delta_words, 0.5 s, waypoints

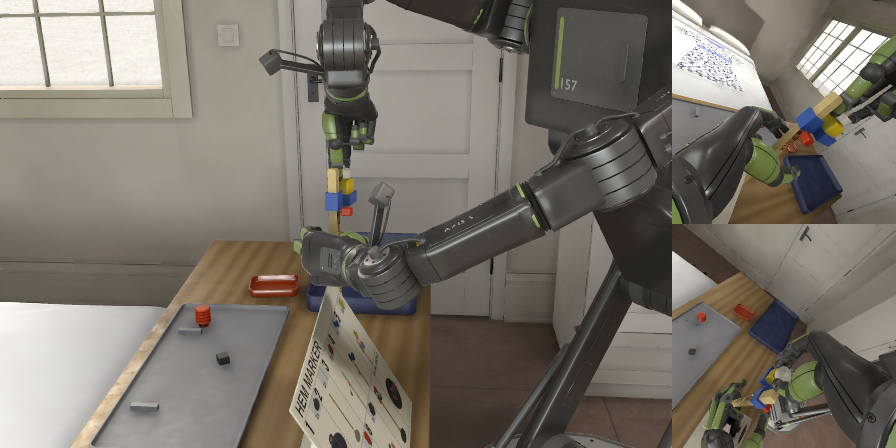R -5 341 1137, -4 100 -3, 9 4 99, 17, tips 15 30 124, 24 59 125, 7 65 125, -10 43 56, -22 42 51. L -8 441 1103, 19 24 95, 98 2 -20, 54, tips 15 -13 124, 24 -81 125, 7 -81 125, -10 -40 66, -21 -39 59. Base. Camera 712, -1 35 94, 100 3 0

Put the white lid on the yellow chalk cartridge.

R down 1 away 2 cw 16 tipright 1 open 11t500494500i500506500m500506500r500500500l501501500 L right 0 close 1t500499500i499500500m500500500r500500500l500500500
